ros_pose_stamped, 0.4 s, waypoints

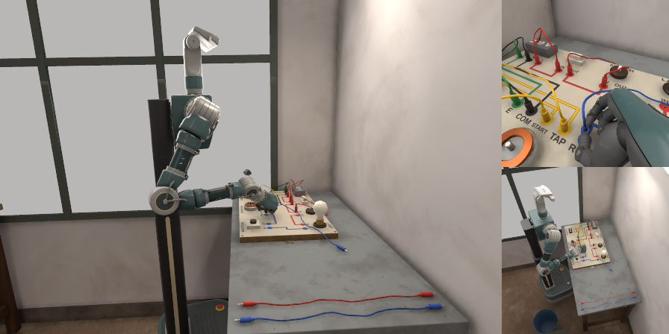R 327 -85 848, 4 56 -82, 100 -6 1, 1, tips 17 35 106, 18 58 109, 7 46 62, -10 43 55, -22 42 50. Base. Camera -76 -1246 1323, 27 94 -22, 96 -28 -2
pose: {position: {x: 0.3272, y: -0.0853, z: 0.8483}, orientation: {x: -0.694, y: -0.656, z: -0.219, w: 0.199}}
gripper: {position: 0.0015}
thumb: {thumb_x: 0.0170, thumb_y: 0.0352, thumb_z: 0.1064}
index: {index_x: 0.0182, index_y: 0.0578, index_z: 0.1086}
middle: {middle_x: 0.0066, middle_y: 0.0455, middle_z: 0.0624}
ring: {ring_x: -0.0099, ring_y: 0.0433, ring_z: 0.0553}
little: {little_x: -0.0219, little_y: 0.0424, little_z: 0.0502}
base: {forward: 0.0000, left: 0.0000, turn_left: 0.000}

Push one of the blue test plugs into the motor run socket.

pose: {position: {x: 0.3271, y: -0.0893, z: 0.8455}, orientation: {x: -0.715, y: -0.676, z: -0.134, w: 0.121}}
gripper: {position: 0.0000}
thumb: {thumb_x: 0.0191, thumb_y: 0.0503, thumb_z: 0.0978}
index: {index_x: 0.0213, index_y: 0.0427, index_z: 0.0996}
middle: {middle_x: 0.0067, middle_y: 0.0455, middle_z: 0.0624}
ring: {ring_x: -0.0102, ring_y: 0.0432, ring_z: 0.0553}
little: {little_x: -0.0222, little_y: 0.0427, little_z: 0.0503}
base: {forward: 0.0000, left: -0.0002, turn_left: 0.000}
